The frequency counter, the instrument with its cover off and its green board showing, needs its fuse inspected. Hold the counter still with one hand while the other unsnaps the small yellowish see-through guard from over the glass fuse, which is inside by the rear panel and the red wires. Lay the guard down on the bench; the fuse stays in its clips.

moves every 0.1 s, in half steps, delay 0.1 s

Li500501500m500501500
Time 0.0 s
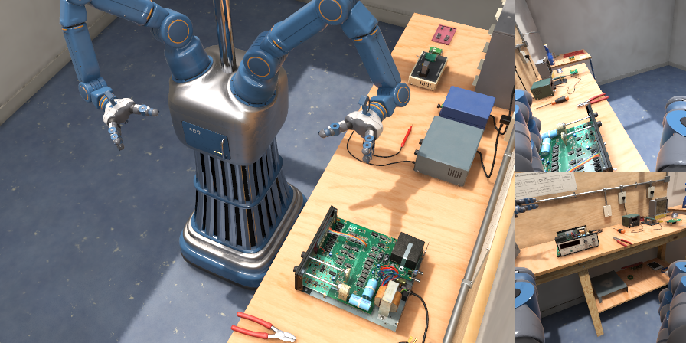C550 R392802549568507427428521434115t500428616i515570617m485570617e354728621 L543784509432507427428513568115t500572616i515429617m485429617e540720576

R512502496501498503500t500505500i500494500m500494500 L501498498503498497500t500495500i500506500m500506500
R531504486500498504500t500511500i500488500m500488500 L500496494508494490500t500488500i500512500m500512500
R552506477501496509500t500511500i500489500m500489500 L497494490514492486500t500488500i500511500m500511500
R566508471502494511500t500510499i500490499m500490499 L499494487518490481500t500490499i500511499m500511499
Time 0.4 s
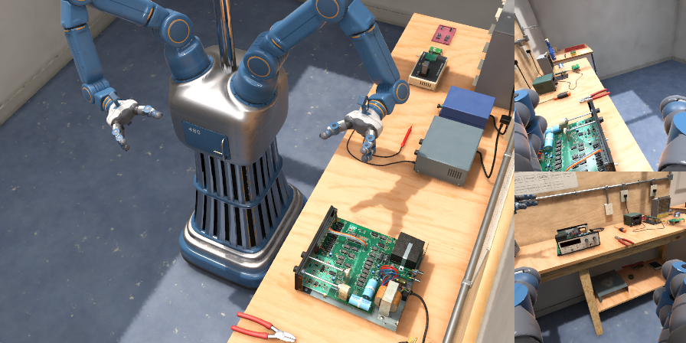C550 R398803546570510429428518433101t500437617i515561618m485561618e355728618 L543784508436516425426513566101t500563617i515440618m485440618e536716577

R573508470502494511500t500510499i500490499m500490499 L499496485519490477500t500490499i500511499m500511499
R576508469501494513500t500511500i500489500m500489500 L501496485521490478500t500489500i500511500m500511500
R576510469501494513500t500511500i500488500m500488500 L502496484522490476500t500488500i500512500m500512500
R576510469502494511500t500512500i500488500m500488500 L503498482522490476500t500488500i500512500m500512500
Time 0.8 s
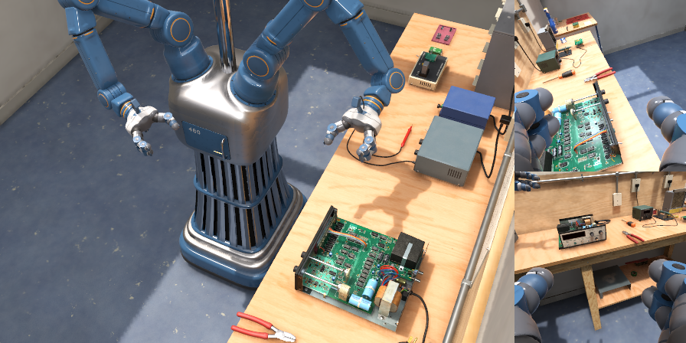C550 R415805539572518432430512429078t500449616i515549618m485549618e359728609 L543783504446538425424516563077t500551616i515451617m485451617e527710580

R577508467502494511500t500511500i500488500m500488500 L501498481522492476500t500488500i500512500m500512500
R575508466501494513500t500511500i500488500m500488500 L501500481520492475500t500488500i500512500m500512500
R576508469503494514500t500512500i500488500m500488500 L505502481520492475500t500488500i500512500m500512500
R576508469503494514500t500503499i500498499m500498499 L506502479520494475500t500488500i500512500m500512500
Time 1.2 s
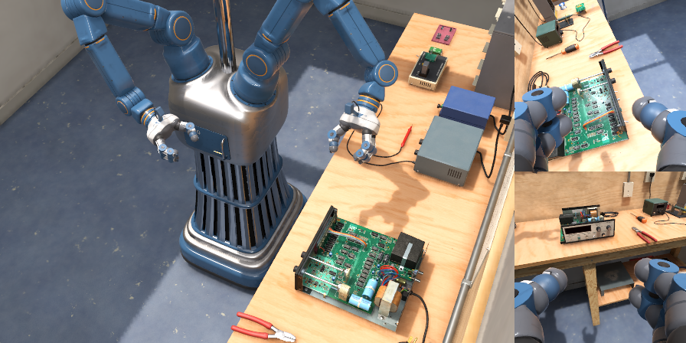C550 R432807531573526437433507426052t500461616i515536618m485536618e367728599 L544783500460558429423521561051t500538616i515464618m485464618e521707583

R574508468501496513500t500509497i500493498m500493498 L506506479520494475500t500487500i500512500m500512500
R574508468502496511500t500505500i500496500m500496500 L507508477520496475500t500487500i500512500m500512500
R576508469502494511500t500506499i500495499m500495499 L507508475520496475500t500487500i500513500m500513500
R576510469501494513500t500511497i500491498m500491498 L507512475520496475500t500496499i500503499m500503499
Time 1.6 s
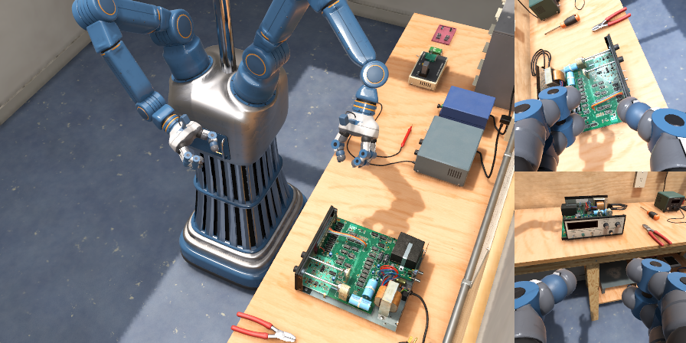C550 R447809525573533440435503424042t500467615i515532617m485532617e374728592 L545784495473573437425525562027t500525616i515475618m485475618e519706583

R575510466501494513500t500501500i500499500m500499500 L510514474521498474500t500491495i500508496m500508496
R575508466501494513500t500505499i500495499m500495499 L511516472519500473500t500496499i500505499m500505499
R576508469502494511500t500495502i500503501m500503501 L511518470517500472500t500494498i500505499m500505499
R576508469502494511500i500503501m500503501e556510470 L514520469517500472500t500491496i500508497m500508497
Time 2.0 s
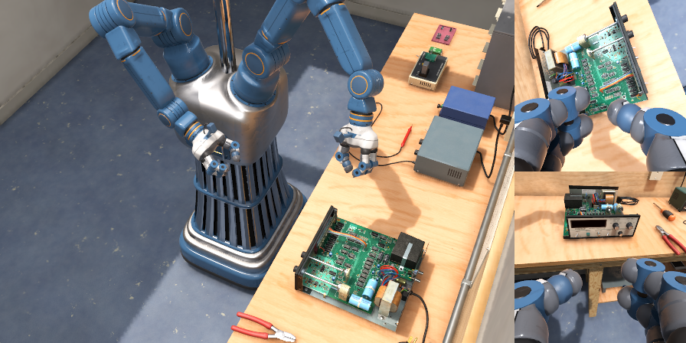C550 R466811517572541444440497420032t500472614i515527616m485527616e391729581 L547788488492586450431531565011t500517614i515483616m485483616e522708578

R574508468501494513500e557512472 L516524468517500472500t500501502i500500501m500500501
R574508468501494513500e561512474 L516528468515502471500t500500501i500501500m500501500
R574508468502494511500e562516476 L519532467513504471500t500496498i500504498m500504498
R574508468502496511500e560520478 L522534463514504469500t500501500i500499500m500499500
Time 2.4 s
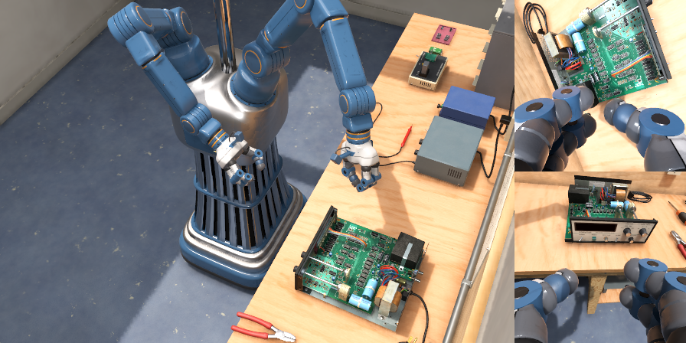C550 R481813510570548448444493418039t500468616i515530617m485530617e401732576 L550793481508591459438537570007t500515614i515485616m485485616e525712572

R574510468501496513500 L523538462512504468500t500497498i500503499m500503499
R577508467501494513500 L524542460509504469500t500503502i500497502m500497502
R576508469501494513500 L526546460508506469500t500499500i500501500m500501500
R574508468502494511500 L528548459506508468500t500496498i500503498m500503498
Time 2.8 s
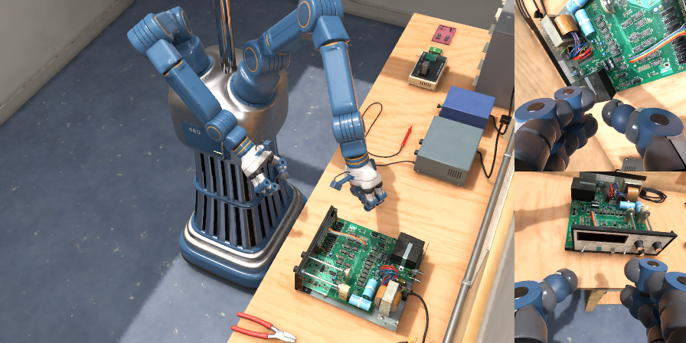C550 R500816502567557452449489415040t500468616i515530617m485530617e416740570 L556804471531589467452545576005t500514614i515486616m485486616e527721557

R576508469502494511500 L531552458504508467500t500504502i500498501m500498501e500544444
R575508466501494513500 L531556456501508468500i500497502m500497502
R577508467500494513500e559568479 L532560454497508469500t500505503
R575508466500494511500e571570488 L534562455495508468500
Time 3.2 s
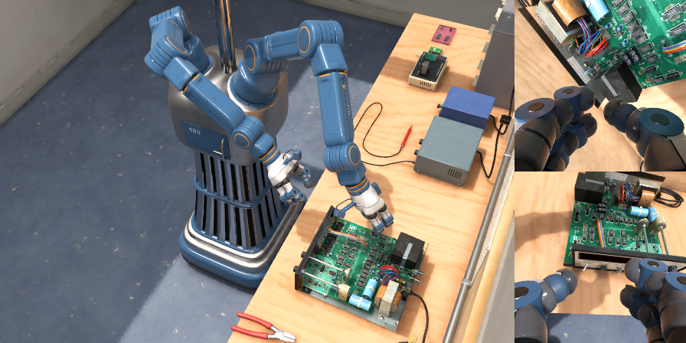C550 R515817495564563456454486412040t500468616i515530617m485530617e423751565 L562814462547582466466552578008t500516615i515485616m485485616e527729548

R564506473501494509500e568564496 L530556460495508473500
R548504480501496509500e559554503 L524544471495506479500
R528502487 L515524484497502486500
R510500495 L508508496
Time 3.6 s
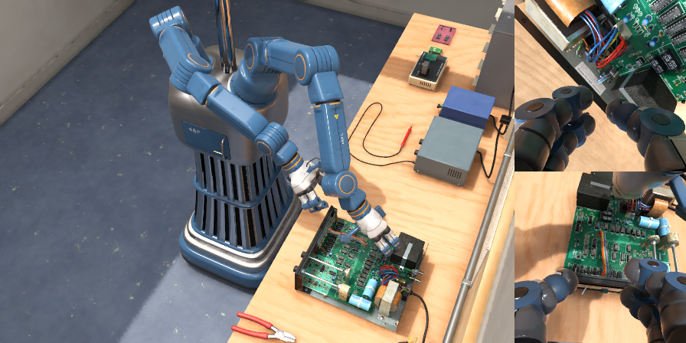C550 R528819490561568460459484410040t500468616i515530617m485530617e438765563 L568826454559570461481560578010t500517616i515484617m485484617e524740537

hold
hold
hold
hold
hold
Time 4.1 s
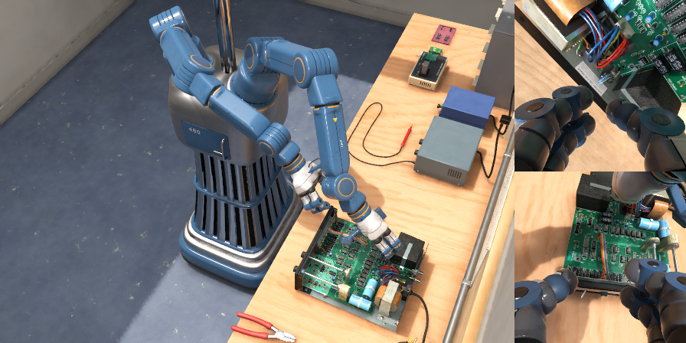C550 R528819489561568459458483411040t500468616i515530617m485530617e440767564 L568826454560570461481560578010t500517616i515484617m485484617e523742535

L501498503
hold
hold
hold
R504508495 L507506492
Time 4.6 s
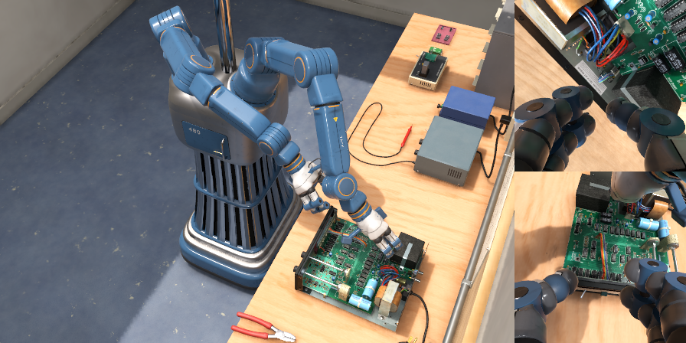C550 R528819489561568459458483411040t500468616i515530617m485530617e440767564 L568826454560570461481560578010t500517616i515484617m485484617e523741536

R506518489 L516512480500498500500
R508526486 L522516474500496500500
R508526484500502500500 L525516473499496502500
R506528489 L525514473499496502500
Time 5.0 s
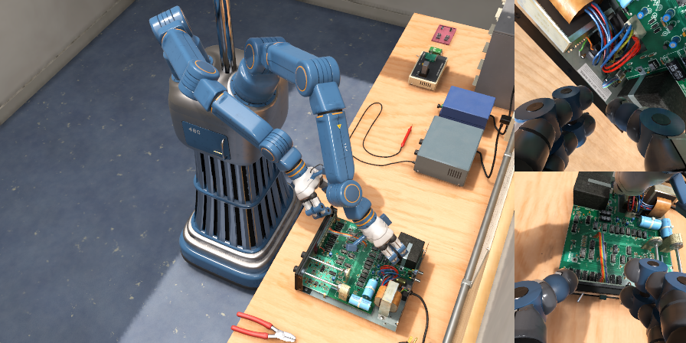C550 R530824486561568459458483411040t500468616i515530617m485530617e444774564 L573829449561570462479560577010t500517616i515484617m485484617e525749532

R505528493 L522514474498496499500
R503524497 L519512479
R501516498 L512508485500498500500
R500506500
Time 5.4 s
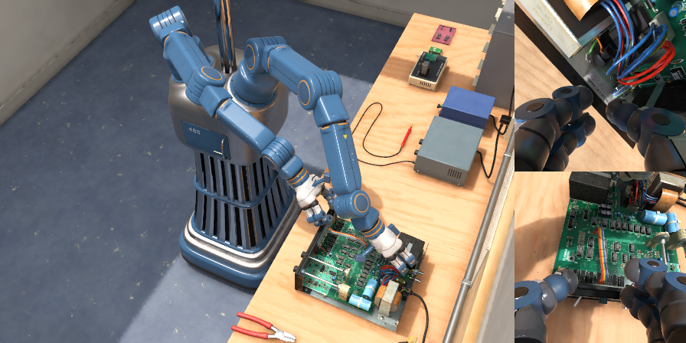C550 R530829485560568459458483411040t500468616i515530617m485530617e446779565 L577832444562570463477560577010t500517616i515484617m485484617e526756530

L500500500
hold
hold
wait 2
Rm499500501 L499498497
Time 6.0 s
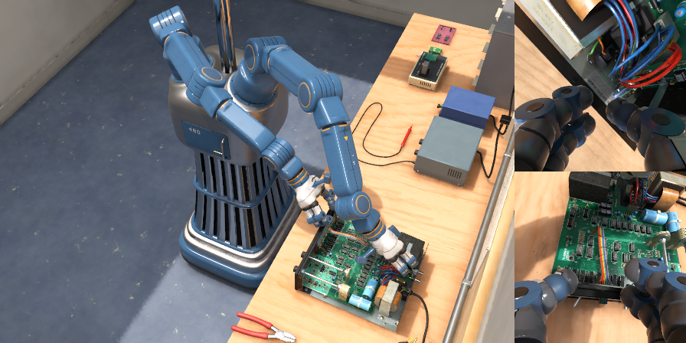C550 R530830485560568458458483411040t500468616i515530617m485531617e447780565 L577832444562570464477560576010t500517616i515484617m485484617e526757529

hold
hold
hold
R500502500
hold
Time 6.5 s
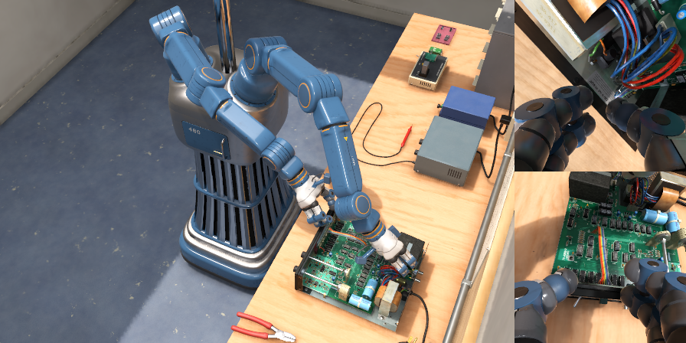C550 R530830485560568458458483411040t500468616i515530617m485531618e447780565 L577832443562570464477560576010t500517616i515484617m485484617e526758529

R499502502
Rm498499499
hold
hold
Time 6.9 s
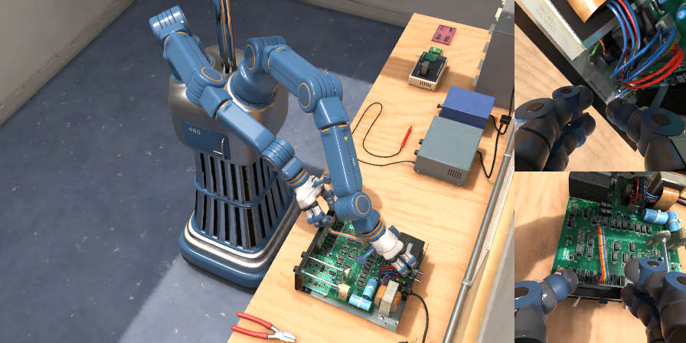C550 R530830485560568458458483411040t500468616i515530617m486531618e447780565 L577832443562570464477560576010t500517616i515484617m485484617e526758529

R499502502 L500508500
R499504502 L498516499501502503500
Rm497498499 L498522499502502505500
R500504500m496498499 L500522500502500505500
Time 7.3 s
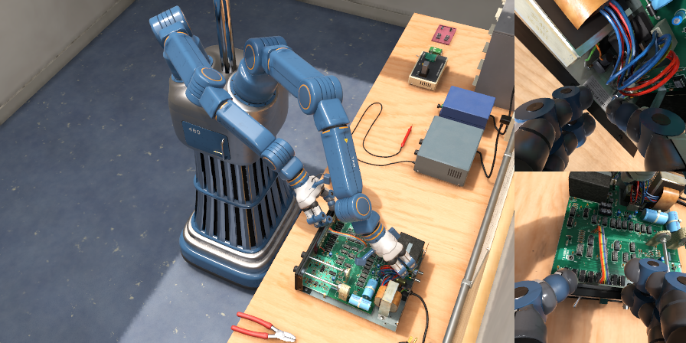C550 R530830485561568458458483411040t500468616i515530617m486531617e446780565 L577835443560571463477559577010t500517616i515484617m485484617e526759529

L500520500502500505500
R499506502 L498520499502502507500
L500518500504502508500
Rm495498500 L500516500504502506500
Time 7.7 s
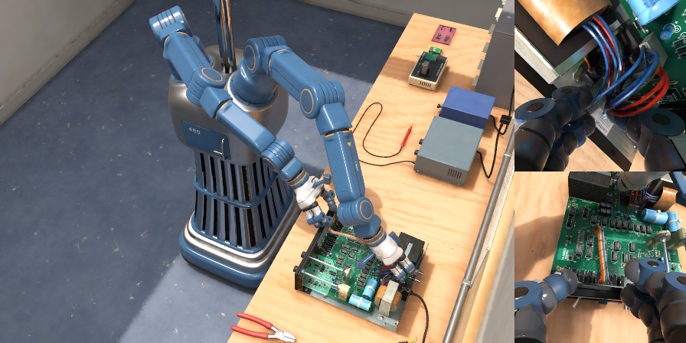C550 R530830485561568458458483411040t500468616i515530617m486531617e447780565 L577840443556575465474556579010t500517616i515484617m485484617e528763528

L500516500504504508500
L500516500505506508500
Rm494498500 L502514501505508508500
L499514502505508508500
